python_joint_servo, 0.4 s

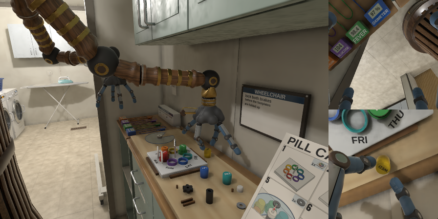R joints -25 37 50 57 -27 -83 -29, 756 -235 79, 0 0 -100, 97 24 0, 43, tips 0 -31 179, 146 0 158, 0 31 179, -146 0 157. L joints 82 50 -113 120 45 -94 135, 483 293 200, 0 0 -100, 0 -100 0, 195, tips 0 110 179, 110 0 179, 0 -110 179, -110 0 179. Torso joints 713. Base. Camera 242 -894 457, 41 88 -25, 90 -43 -3
right.servo_j([-0.434, 0.638, 0.868, 0.997, -0.469, -1.454, -0.508])
right.gripper.move(0.043)
right.move_thumb(0.000, -0.031, 0.179)
right.move_index(0.146, 0.000, 0.158)
right.move_middle(0.000, 0.031, 0.179)
right.move_ring(-0.146, 0.000, 0.157)
left.servo_j([1.428, 0.866, -1.972, 2.088, 0.777, -1.632, 2.354])
left.gripper.move(0.195)
left.move_thumb(0.000, 0.110, 0.179)
left.move_index(0.110, 0.000, 0.179)
left.move_middle(0.000, -0.110, 0.179)
left.move_ring(-0.110, 0.000, 0.179)
torso.move(0.713)
base.move(0.000, 0.000, 0.000)

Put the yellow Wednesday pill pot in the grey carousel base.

right.servo_j([-0.401, 0.646, 0.854, 0.907, -0.483, -1.385, -0.487])
right.gripper.move(0.033)
right.move_thumb(0.000, -0.026, 0.178)
right.move_index(0.145, 0.000, 0.158)
right.move_middle(0.000, 0.025, 0.178)
right.move_ring(-0.145, 0.000, 0.158)
left.servo_j([1.430, 0.867, -1.973, 2.090, 0.777, -1.632, 2.354])
